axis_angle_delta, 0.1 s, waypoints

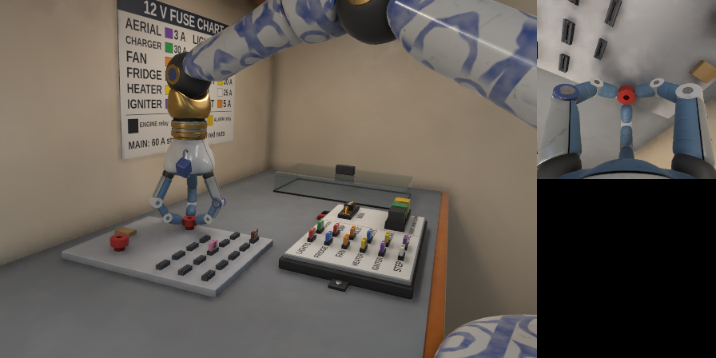R 671 -3 26, 0 -1 -100, 97 26 0, 29, tips 0 -22 132, 20 11 133, -20 11 132. Base. Camera 145 435 254, 61 -76 -21, -77 -63 5

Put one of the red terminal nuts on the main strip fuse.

position: 0.0 0.0 -0.2; rotation: 0.14 -0.97 -0.18 0.7; gripper: 2.4; thumb: 0.0 0.2 0.0; index: -0.3 -0.2 0.0; middle: 0.3 -0.1 0.0
base: 0.0 0.0 0.0
